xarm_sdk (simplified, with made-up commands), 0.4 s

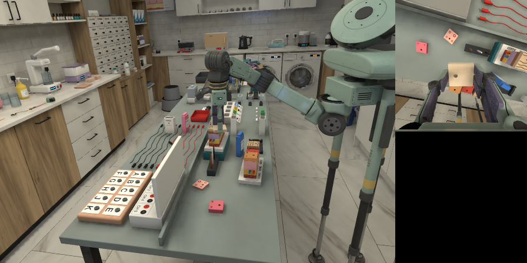R 741 118 241, 0 0 -100, -1 -100 0, 49. Base. Camera 849 1078 631, -2 -92 -39, -100 5 -6
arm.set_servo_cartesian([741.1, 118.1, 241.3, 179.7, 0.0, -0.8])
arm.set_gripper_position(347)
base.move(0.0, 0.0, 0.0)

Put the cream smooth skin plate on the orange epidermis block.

arm.set_servo_cartesian([700.1, 126.7, 216.9, 180.0, 0.2, 24.0])
arm.set_gripper_position(281)
base.move(-0.1, 0.0, 0.0)
